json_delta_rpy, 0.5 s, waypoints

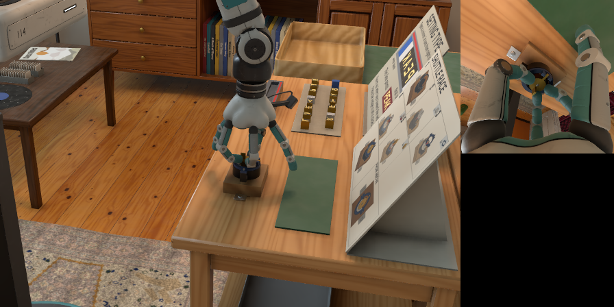R 553 115 56, -1 -2 -100, -23 -97 2, 24, tips 0 -20 133, 91 -30 145, 12 16 133, -12 16 132, -89 -29 145. Camera 783 -991 661, -21 86 -46, 97 25 3

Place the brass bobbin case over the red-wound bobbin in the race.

{"arm": {"position": {"x": -0.3, "y": -0.6, "z": -0.3}, "grip": 0.13, "thumb": {"thumb_x": 0.0, "thumb_y": 1.0, "thumb_z": 0.0}, "index": {"index_x": -0.3, "index_y": 0.2, "index_z": 0.2}, "middle": {"middle_x": 0.0, "middle_y": -1.2, "middle_z": -0.2}, "ring": {"ring_x": 0.1, "ring_y": -0.9, "ring_z": 0.0}, "little": {"little_x": -0.7, "little_y": 0.1, "little_z": 0.1}}}
